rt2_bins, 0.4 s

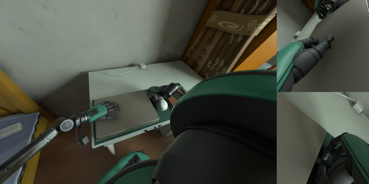R 347 -419 749, 0 0 -100, 94 -33 0, 3, tips 18 33 107, 19 58 107, 6 45 63, -10 43 56, -22 42 51. L 402 -113 745, 5 -36 -93, -8 93 -37, 23, tips 69 -88 87, 31 -120 115, 6 -131 120, -20 -121 116, -44 -104 100. Base. Head -40 42. Camera 125 -52 1269, 46 -47 -75, -63 -77 10

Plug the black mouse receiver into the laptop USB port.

0 131 127 130 136 124 121 254 128 128 128 128 128 128 128 128 128 128 128 128 128 128 128 128 128 128 128 128 128 233 128 128 128 128 127 128 128 127 128 128 126 127 128 128 128 128 128 128 128 128
